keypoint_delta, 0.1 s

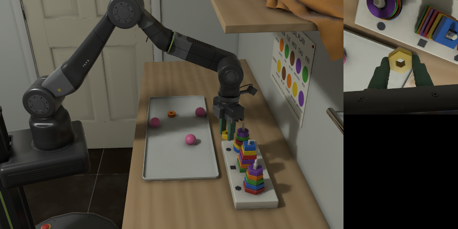R 165 681 1045, 0 100 0, 47 1 -88, 34. Base. Camera 1619, -1 50 87, 100 3 0

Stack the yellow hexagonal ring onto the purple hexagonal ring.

R519480457505500488493499512
